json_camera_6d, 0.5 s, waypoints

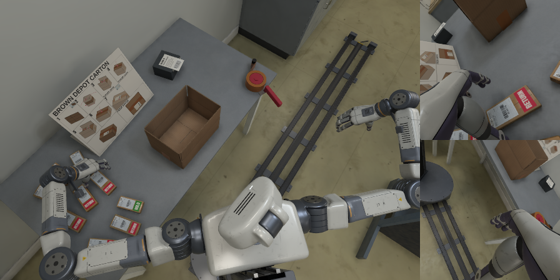R 601 -47 1122, 14 40 90, -99 0 16, 96, tips 15 -12 123, 21 106 124, 4 107 125, -12 107 122, -28 104 102. L -493 158 1171, -7 43 90, -64 67 -37, 96, tips 15 12 123, 23 -106 124, 6 -106 125, -10 -40 70, -21 -39 61. Base. Camera 1227, 3 -40 -92
{"right": {"position": [0.601, -0.047, 1.122], "rotation": [-0.065, 0.915, -0.397, -0.987, -0.001, 0.159], "gripper": 0.096, "thumb": [0.015, -0.012, 0.123], "index": [0.021, 0.106, 0.124], "middle": [0.004, 0.107, 0.125], "ring": [-0.012, 0.107, 0.122], "little": [-0.028, 0.104, 0.102]}, "left": {"position": [-0.493, 0.158, 1.171], "rotation": [0.767, 0.599, -0.231, -0.638, 0.675, -0.371], "gripper": 0.096, "thumb": [0.015, 0.012, 0.123], "index": [0.023, -0.106, 0.124], "middle": [0.006, -0.106, 0.125], "ring": [-0.010, -0.040, 0.070], "little": [-0.021, -0.039, 0.061]}, "base": [0.000, 0.000, 0.000]}

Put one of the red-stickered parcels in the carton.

{"right": {"position": [0.601, -0.047, 1.123], "rotation": [-0.065, 0.915, -0.397, -0.988, -0.003, 0.153], "gripper": 0.096, "thumb": [0.015, -0.013, 0.123], "index": [0.021, 0.106, 0.125], "middle": [0.005, 0.107, 0.125], "ring": [-0.012, 0.107, 0.122], "little": [-0.029, 0.104, 0.103]}, "left": {"position": [-0.493, 0.165, 1.178], "rotation": [0.767, 0.599, -0.231, -0.638, 0.675, -0.371], "gripper": 0.080, "thumb": [0.015, -0.001, 0.125], "index": [0.024, -0.092, 0.125], "middle": [0.006, -0.097, 0.125], "ring": [-0.010, -0.041, 0.066], "little": [-0.021, -0.039, 0.059]}, "base": [0.000, 0.000, 0.000]}
